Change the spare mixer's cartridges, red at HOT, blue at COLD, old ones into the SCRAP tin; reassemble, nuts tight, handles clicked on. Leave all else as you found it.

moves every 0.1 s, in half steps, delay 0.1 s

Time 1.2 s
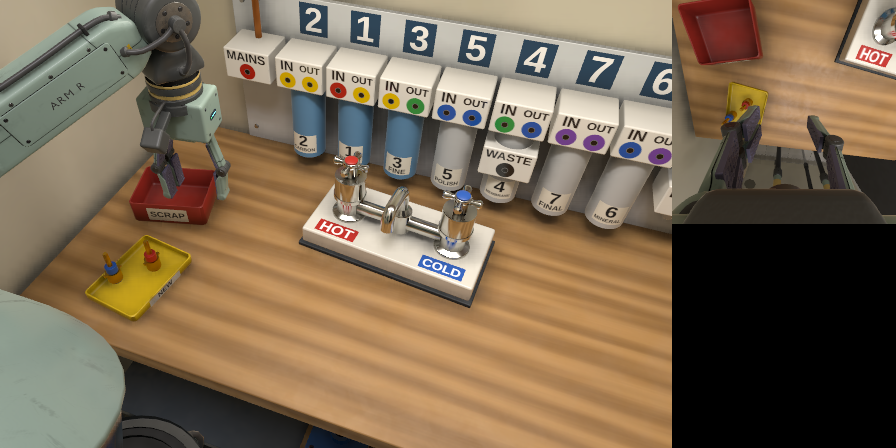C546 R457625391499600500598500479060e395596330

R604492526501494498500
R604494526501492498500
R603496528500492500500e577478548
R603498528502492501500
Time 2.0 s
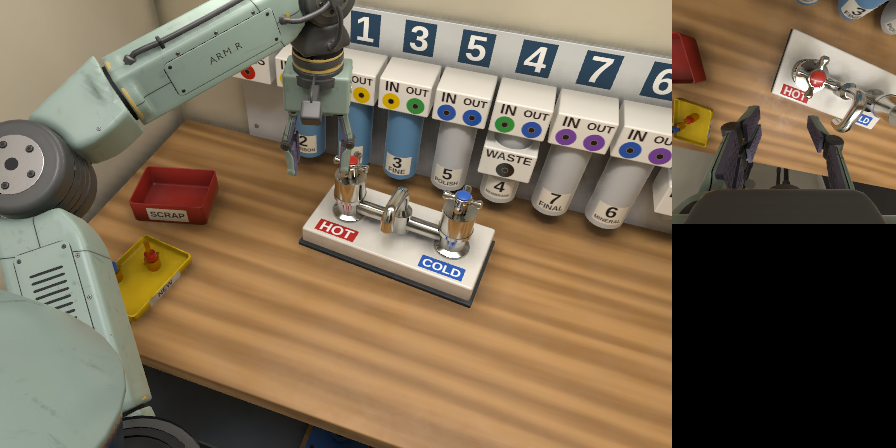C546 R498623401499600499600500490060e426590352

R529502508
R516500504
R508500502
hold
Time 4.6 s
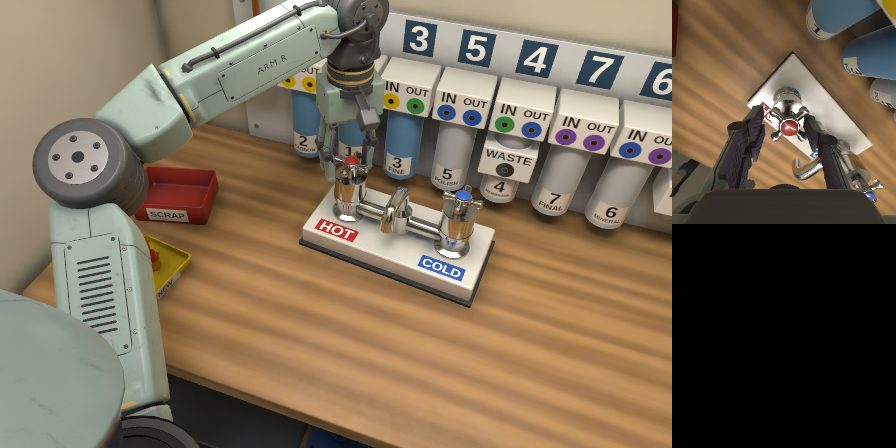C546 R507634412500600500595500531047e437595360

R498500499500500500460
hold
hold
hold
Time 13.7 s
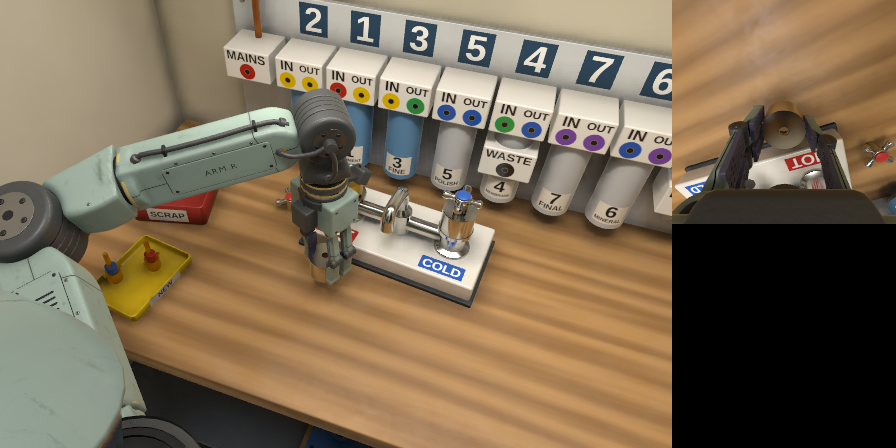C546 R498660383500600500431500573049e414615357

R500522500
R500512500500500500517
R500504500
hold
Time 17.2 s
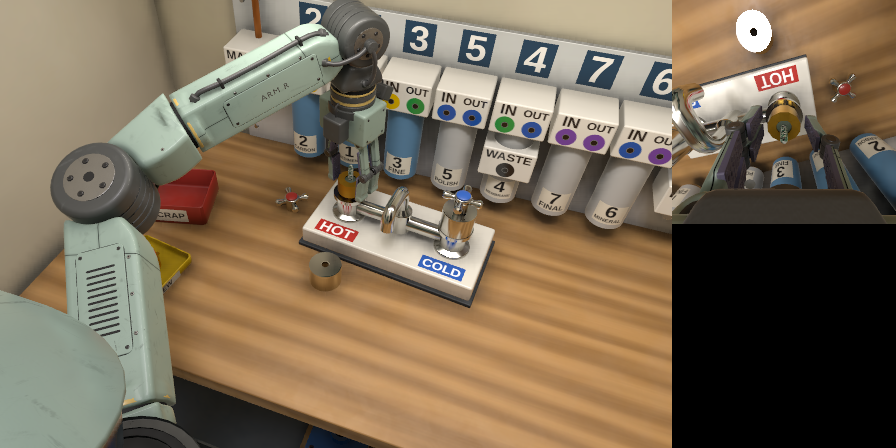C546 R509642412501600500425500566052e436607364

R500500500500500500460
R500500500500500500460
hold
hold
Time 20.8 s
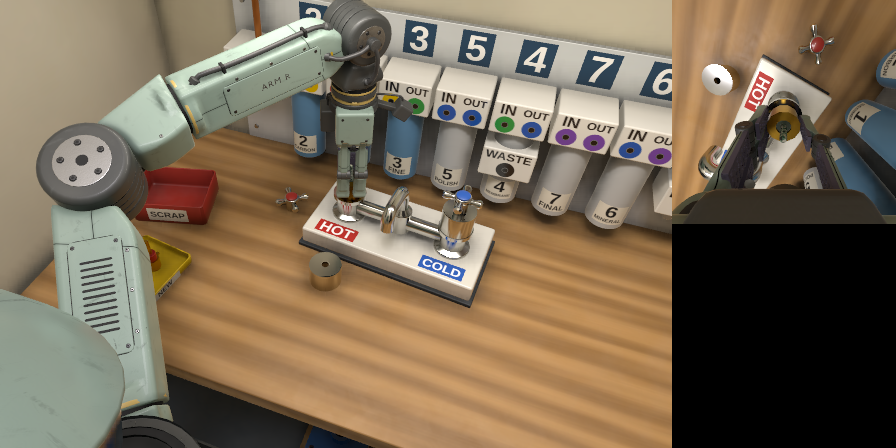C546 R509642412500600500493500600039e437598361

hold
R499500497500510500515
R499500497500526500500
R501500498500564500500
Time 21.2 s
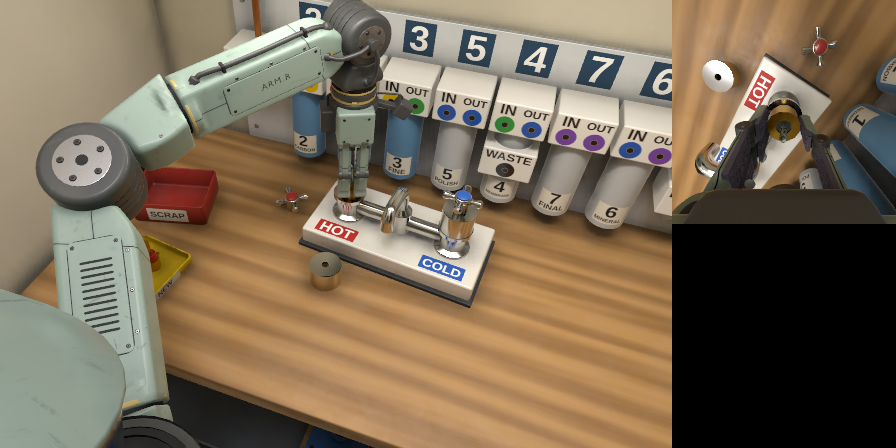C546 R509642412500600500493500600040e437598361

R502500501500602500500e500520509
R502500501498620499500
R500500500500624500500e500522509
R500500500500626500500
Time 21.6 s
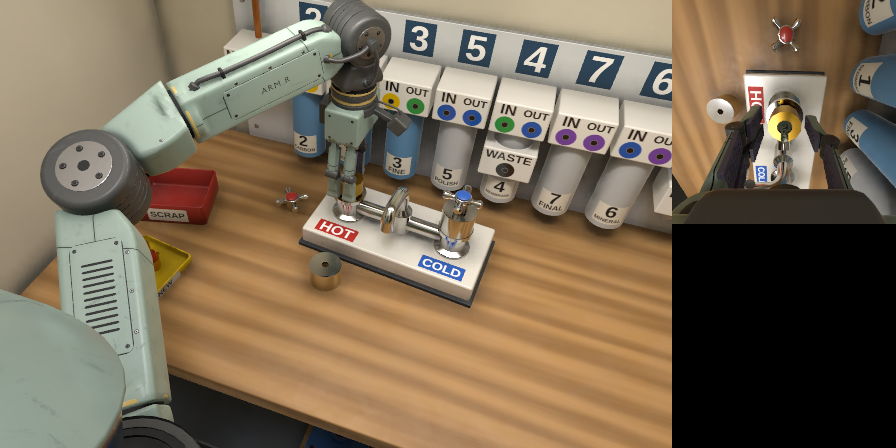C546 R509642412500600500552500585054e436602362

R500500500500626500500e502522510
R500500500500622500500
R500500500500622500500e503518508
R500500500500624500500
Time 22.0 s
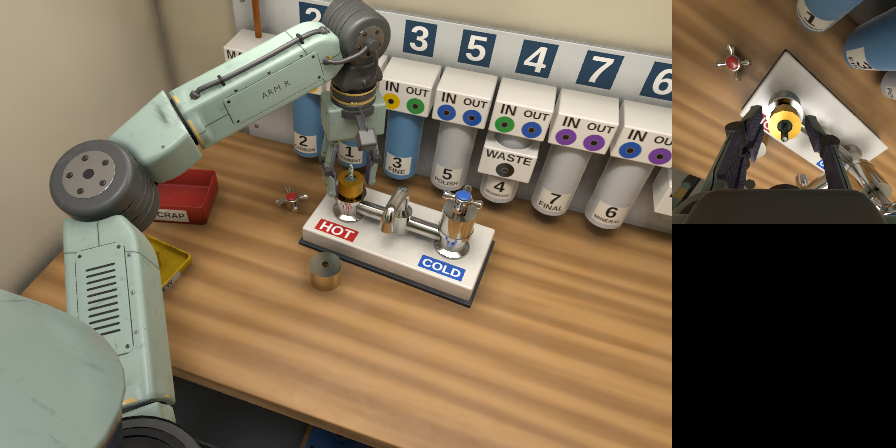C546 R509642412500600500599500512054e436607364

R500500500500624500500e502500501
R500502500500622500500e498486495
R500500500500624500500
R500500500500626500500e503508504
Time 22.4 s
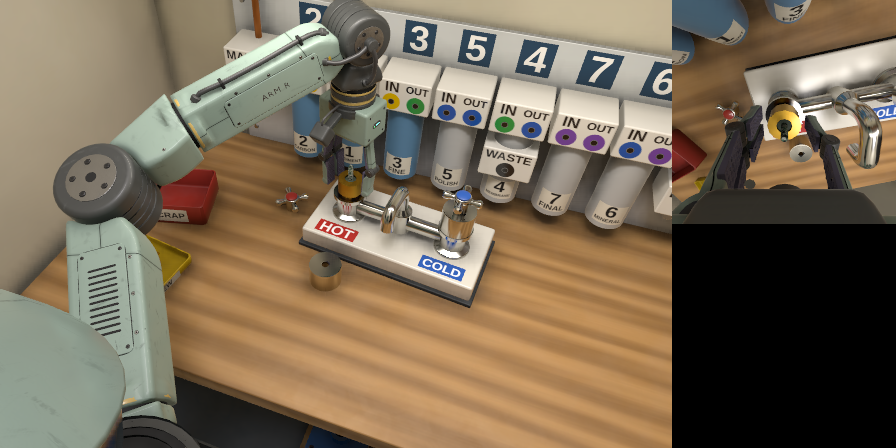C546 R509642412500600500572500430054e436607365

R502500501500626500500e501494498
R500500500502624501500e501492498
R500498500502622501500
R500500500500624500500e501504503
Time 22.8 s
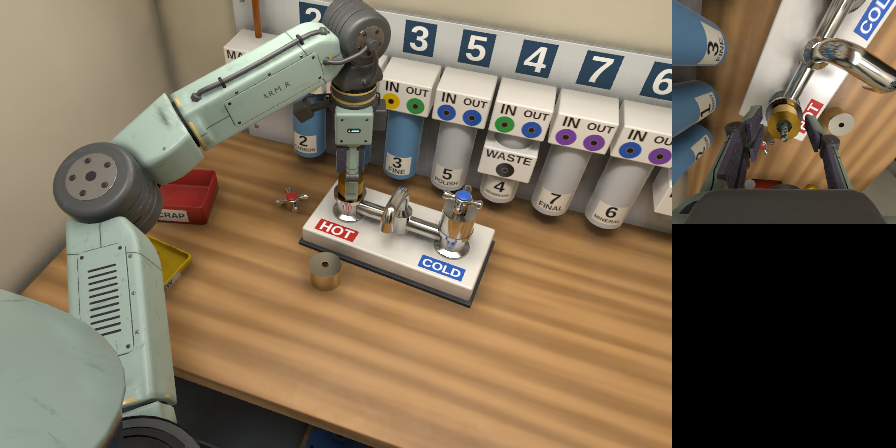C546 R509642412500600500489500401054e437607365

R499500502500626500500e499490497
R500500500500624500500e497494496
R500500500500622500500
R500500500500626500500e500498500
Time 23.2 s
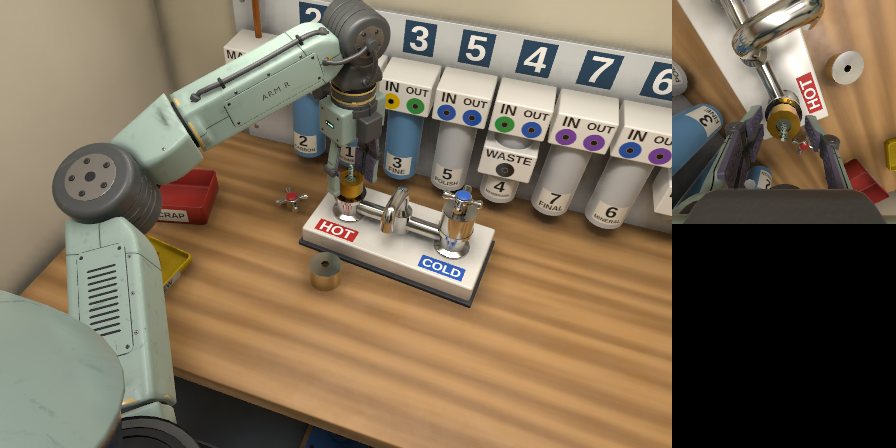C546 R509642412500600500411500455054e437609365

R500500500500626500500e499490497
R500500500500624500500
R500502500500616500460e504514506
R501502503500582500460
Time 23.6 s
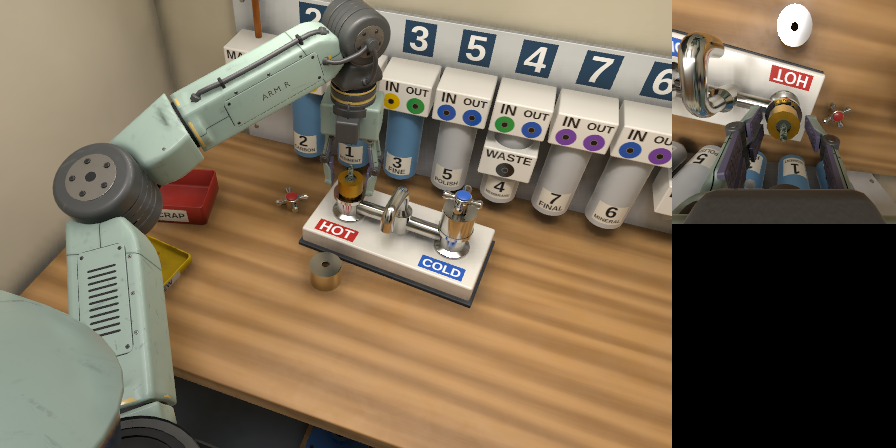C546 R509642412500600500405500531054e437608365

R500498500500534500460
R500498500500466500460
R500500500500412500460e498486495
R500500500502386501490
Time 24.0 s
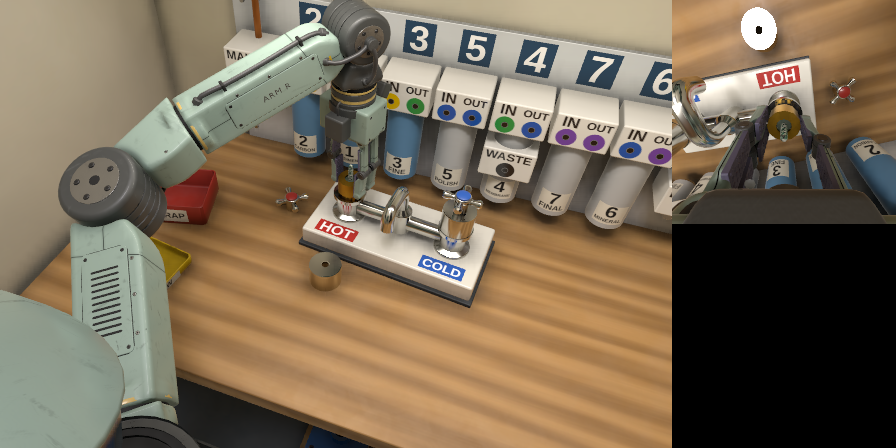C546 R509642412500600500416501555040e437610366

R500500500500378500490e497478492
R500500500500378500490
R500500500500380500500e498476490
R500500500500382500500
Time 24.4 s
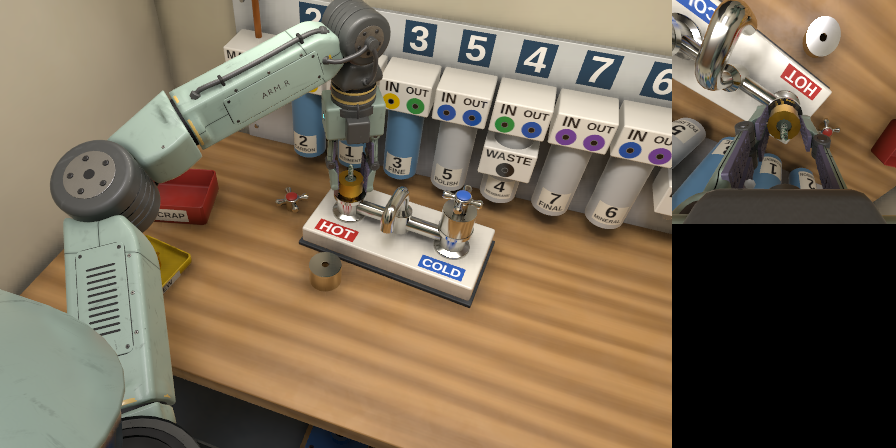C546 R509642412500600500403500474039e436606364

R500500500500382500500e500476491
R500500500500382500500
R500500500500378500500e501472489
R500500500500380500500
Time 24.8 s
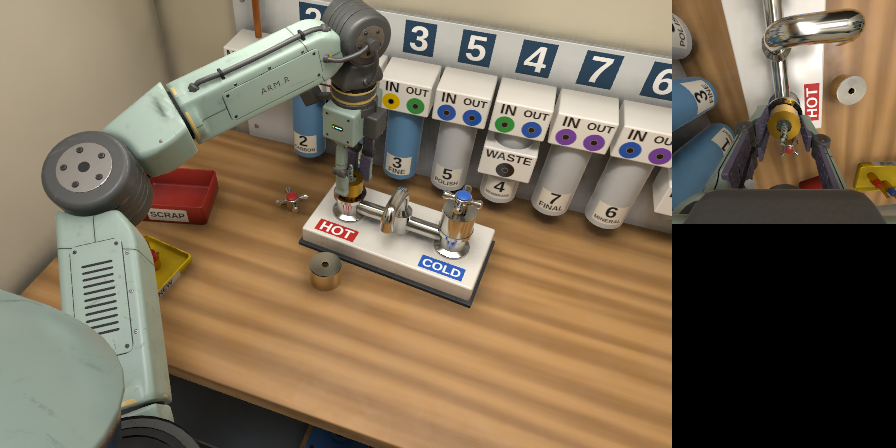C546 R509642412500600500456500410039e436601362

R500500500500380500500
R500500500500378500500e503496499
R500500500500380500500
R500500500500378500500e501508503
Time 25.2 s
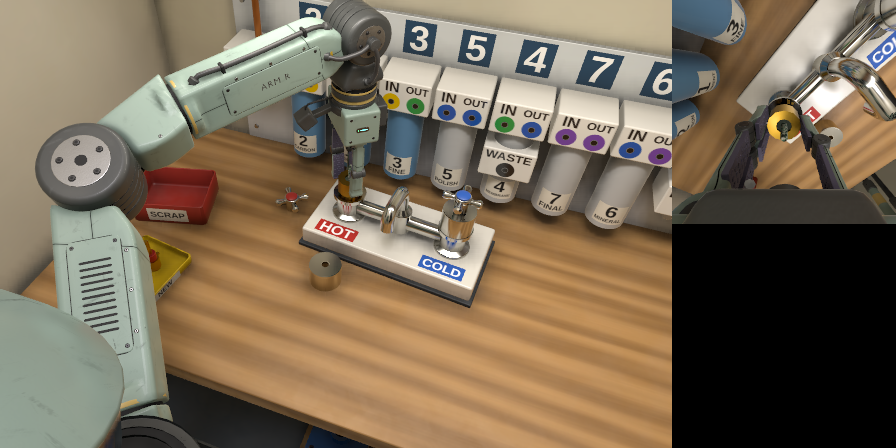C546 R509642412500600500539500408039e436598361

R499500502500382500500
R499500502500382500500e501504503
R499500502500378500500
R500500500500378500500
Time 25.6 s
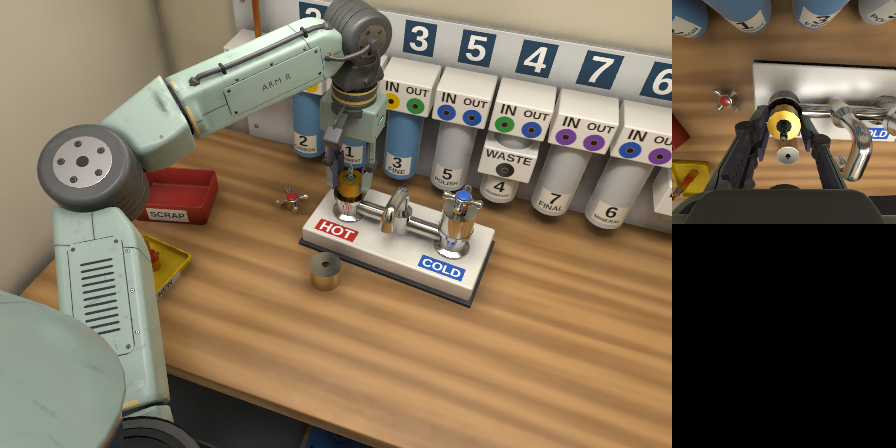C546 R509642412500600500595500470039e437598361

R500500500500380500500e499504502
R499500502500382500500
R499500502500388500500
R499500502500430500500
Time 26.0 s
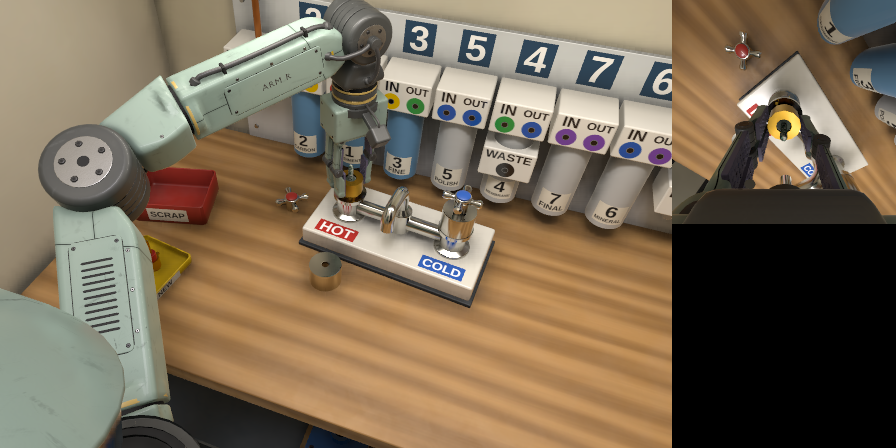C546 R509642412500600500584500554039e437598361

R499500502500472500500
hold
hold
R499502502500510500515
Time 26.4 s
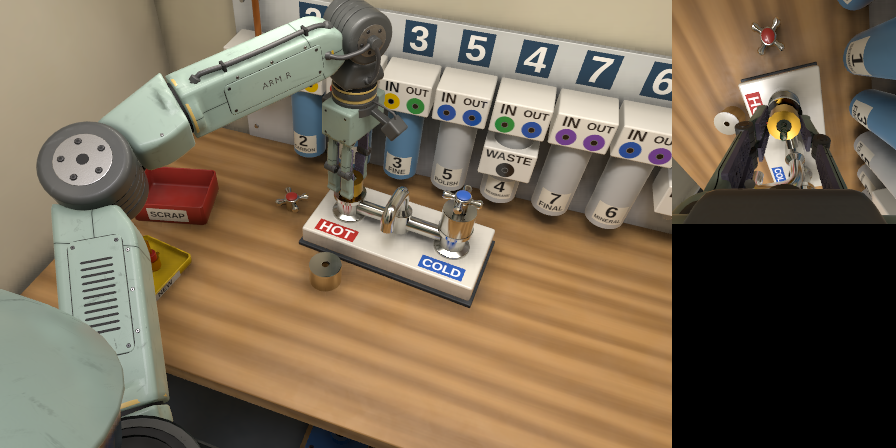C546 R509642412500600500563500578039e437597361

R499502502500526500500
R500500500500562500500
R501498498500598500500
R501500498500614500500e501526512
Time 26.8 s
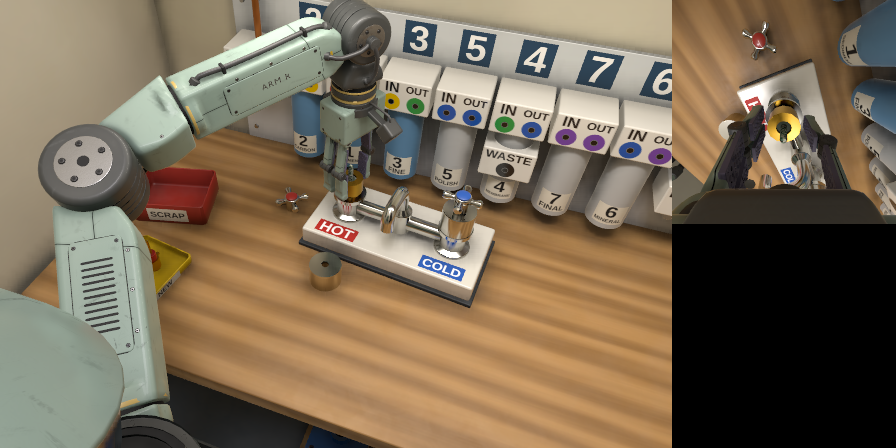C546 R509642413500600500578500562054e437599361

R500502500500616500500
R500500500500618500500e501520507
R500500500500618500500
R500500500500616500500e501516507
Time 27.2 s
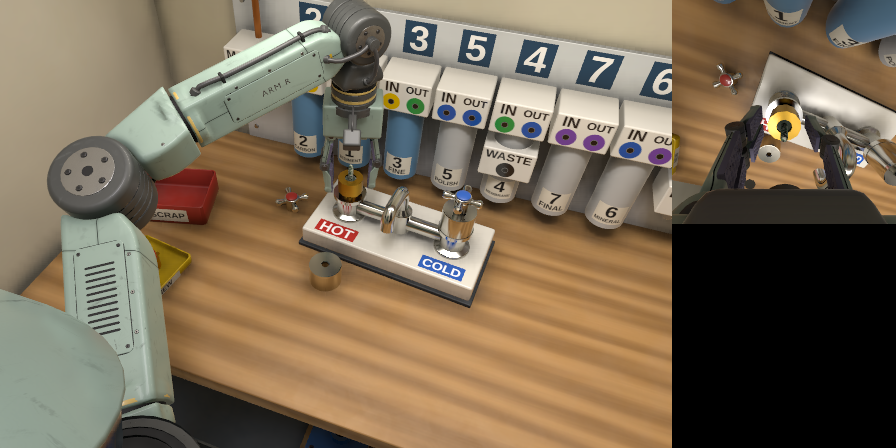C546 R509642412500600500599500484054e437605364

R500500500500618500500
R500500500500618500500e502514505
R500502500499620502500e503498499
R500500500500620500500e500488496
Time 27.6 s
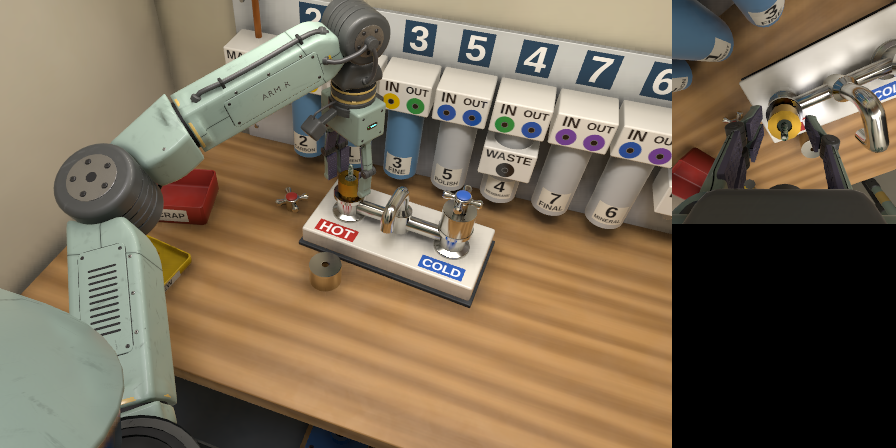C546 R509642412500600500554500416054e437608365

R500498500500618500500
R500500500500618500500e500514504
R500502500500618500500e498496499
R500500500500618500500e499492497
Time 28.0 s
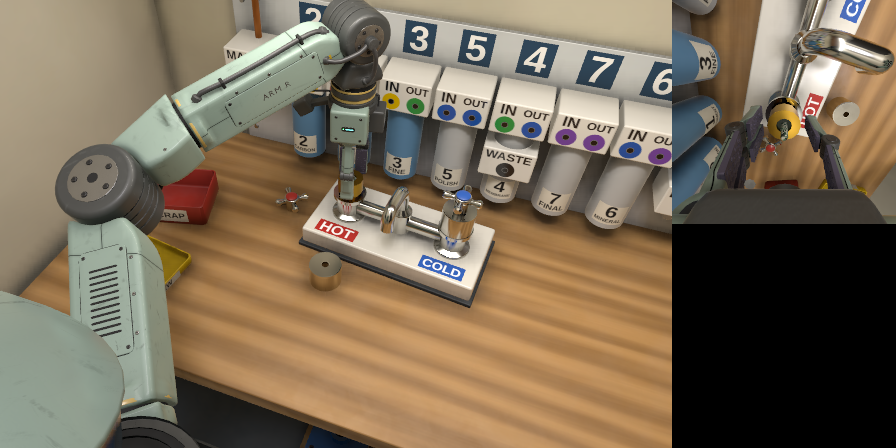C546 R509642413500600500472500404054e437609365

R500498500500618500500e502502501
R500500500500616500500
R500500500500612500460e499494497
R500500500500580500460e497482492
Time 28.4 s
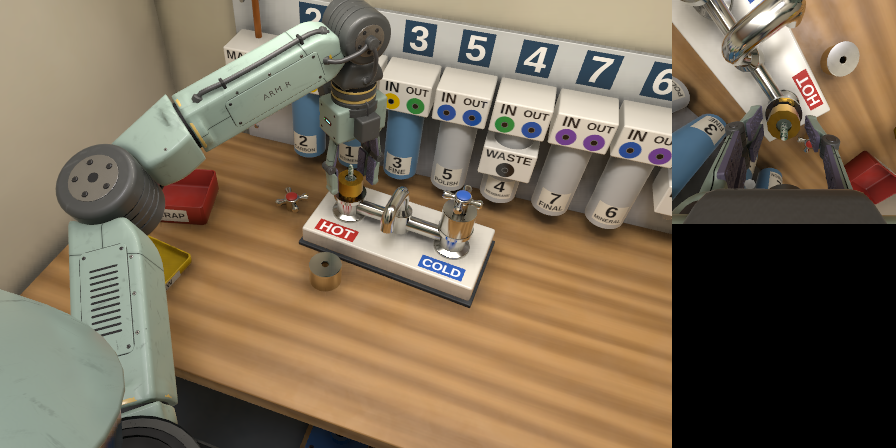C546 R509642413500600500410500456054e437609365

R500498500500532500460
R500500500500464500460
R500502500500412500460e496484494
R500502500502386501500
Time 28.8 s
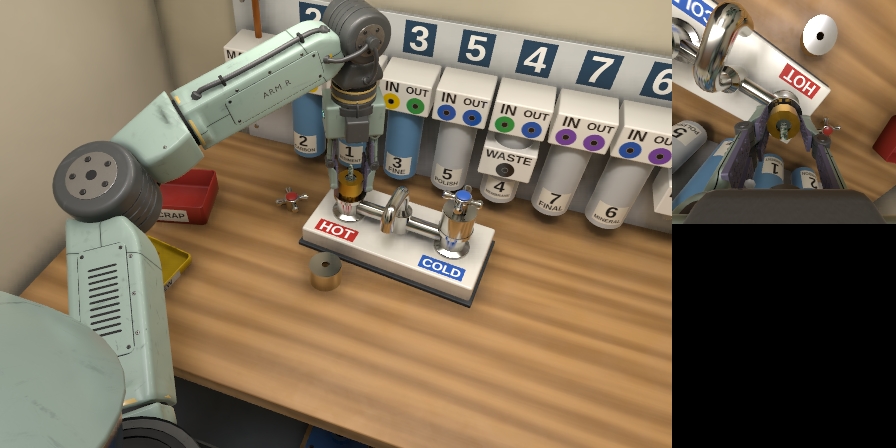C546 R509642412500600500402500480040e437606364

R500502500500380500500e498476490
R500502500500378500500
R500502500500380500500e499476488
R500502500500378500500
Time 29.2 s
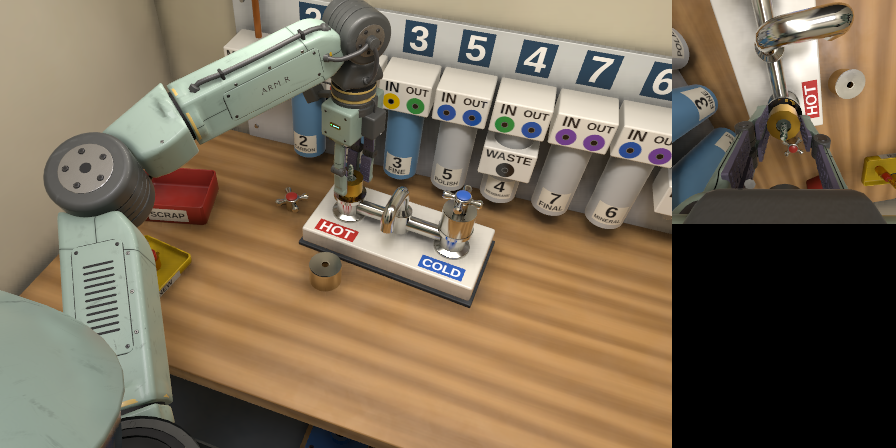C546 R509641412500600500448500414039e437602363

R499502502500380500500e501476489
R499502502500382500500e501494498
R499502502500380500500
R499502502500382500500
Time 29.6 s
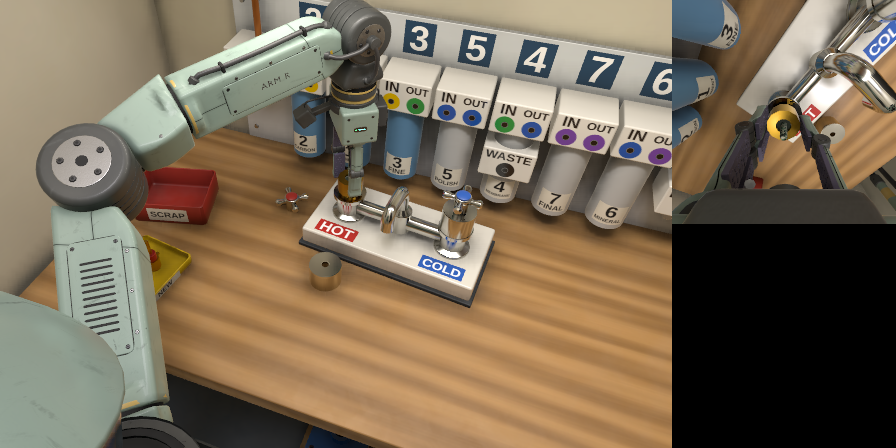C546 R509641412500600500533500405039e437598361

R499502502500380500500e501502503
R499502502500378500500
R499502502500380500500e500508504
R499502502500380500500
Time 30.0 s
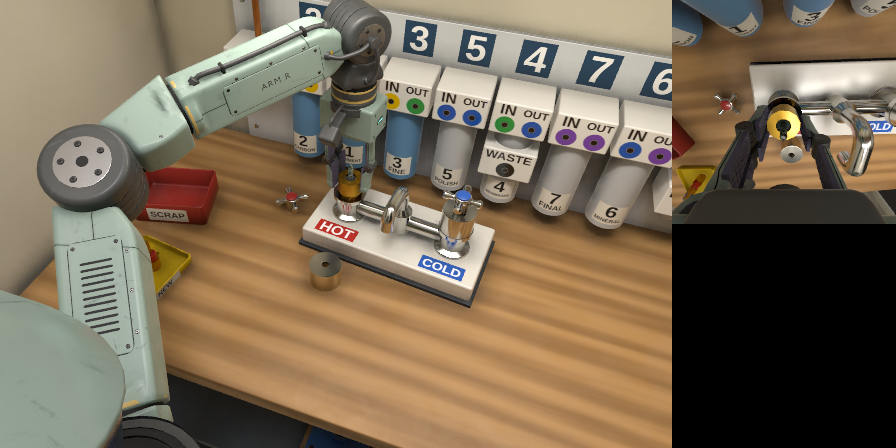C546 R509641412500600500593500462039e437598361

R499502502500382500500
R497502501500380500500e500500500
R497502501500378500500
R497502501500378500500e499504502
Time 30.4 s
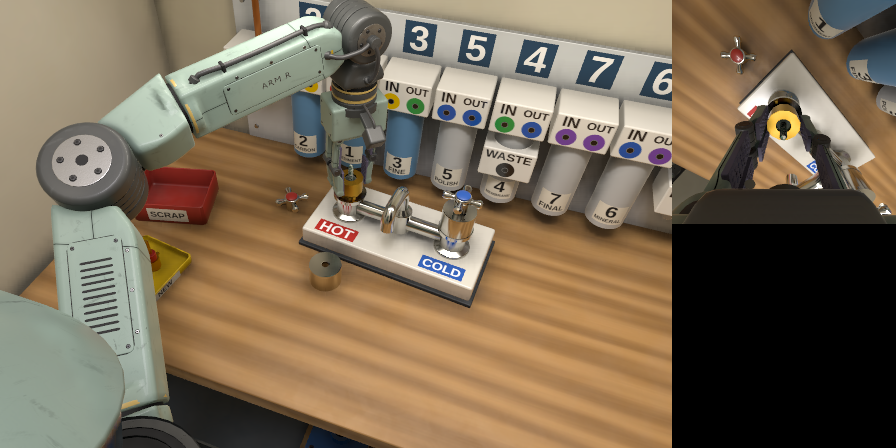C546 R509641412500600500589500545039e437598361

R497502501500382500500
R497502501500382500500
R498502499500386500500
R498502499500426500500
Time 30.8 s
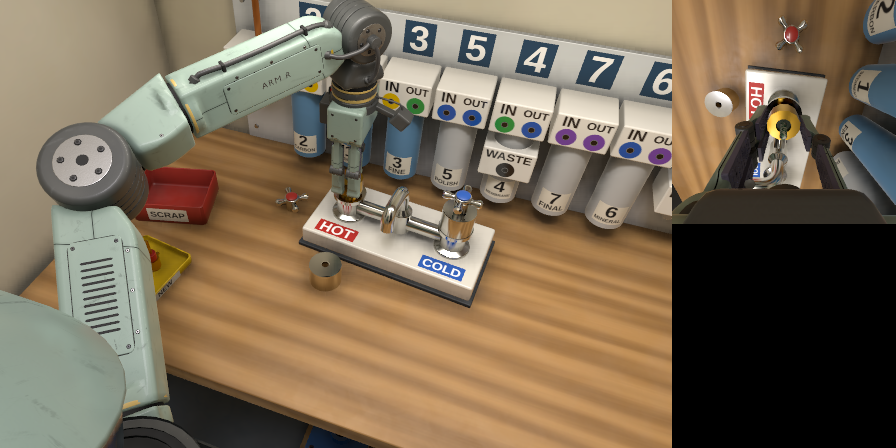C546 R509641412500600500524500597039e437597360

R498502499500470500500
hold
hold
R498502499500518500515
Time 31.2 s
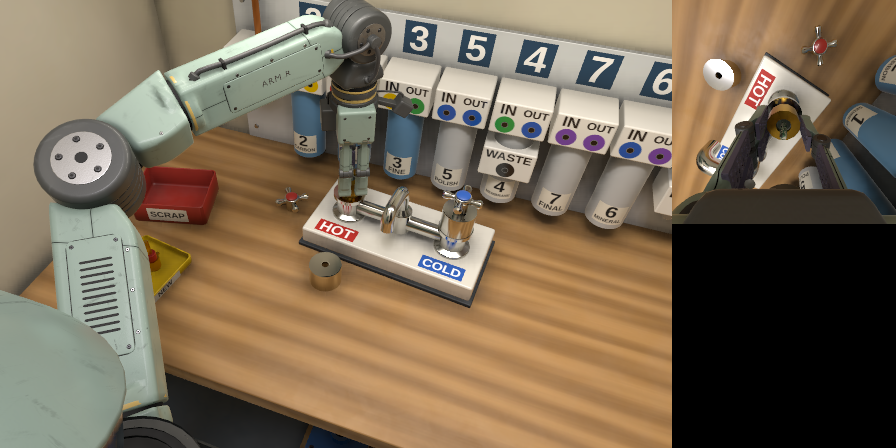C546 R509641412500600500490500600039e437596360

R498502499500540500500
R498502499500576500500e498514508
R500500500500606500500
R502500501500622500500e501522512
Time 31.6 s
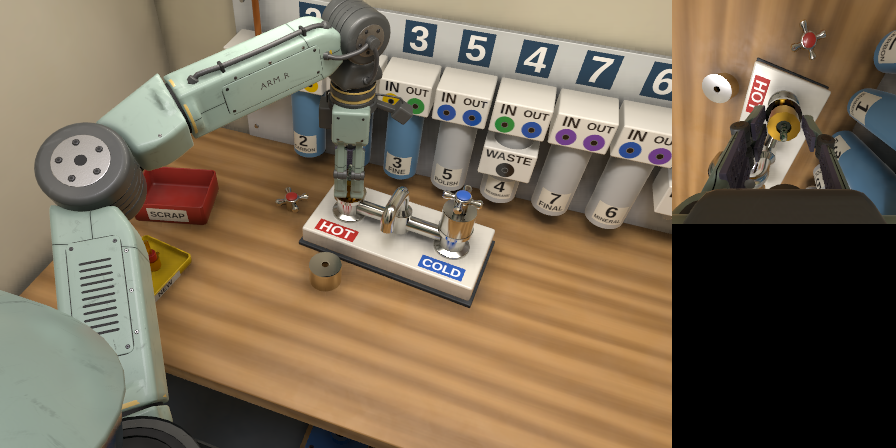C546 R509642412500600500519500598050e436598360

R502500501500626500500
R500498500500624500500e502522510
R500500500500626500500
R500500500500626500500e503520508
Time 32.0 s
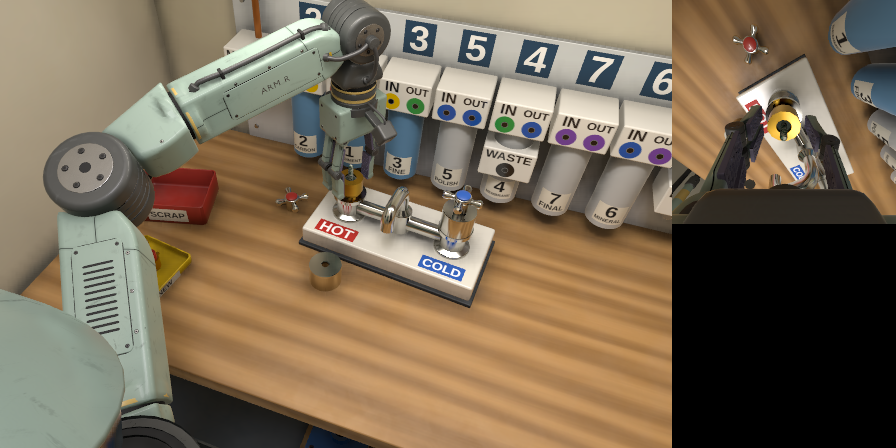C546 R509641412500600500588500548054e436603363

R500502500500626500500
R500500500502624501500e503518508
R500500500502622501500
R501500498499622502500e502502501
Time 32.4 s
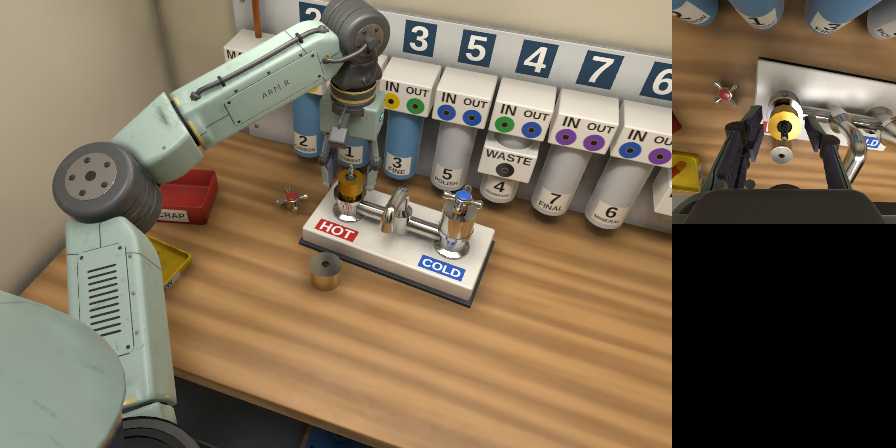C546 R509641413500600500592500461054e437607365

R500500500499624502500e500490496
R500500500500622500500e500498500
R500500500500624500500e501508503
R500500500500622500500e499494497
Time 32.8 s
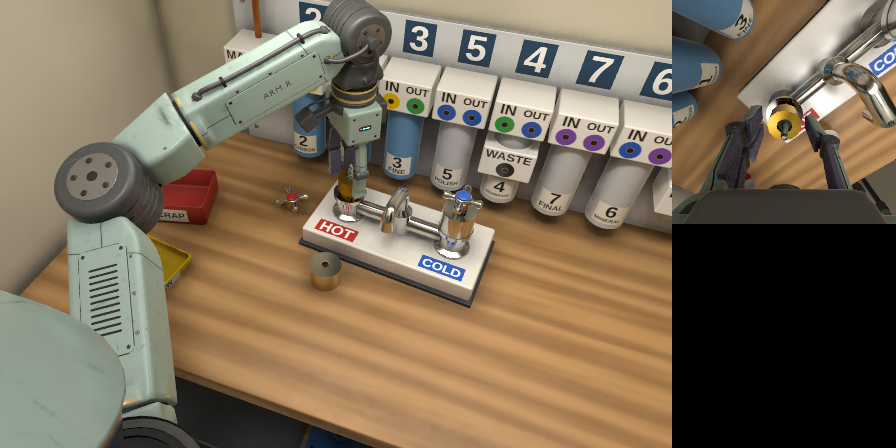C546 R509641412500600500527500404054e437608365

R500500500500626500500e499492497
R500498500500624500500
R500502500500626500500e499506502
R500502500500626500500e499492497
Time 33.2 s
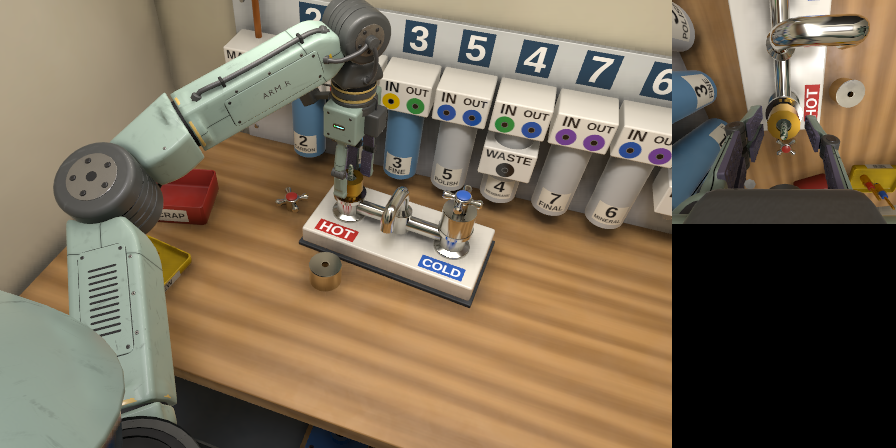C546 R509641412500600500442500418054e437608365

R500498500500620500460e499494497
R500498500500584500460
R500502500500542500460
R500500500500472500460
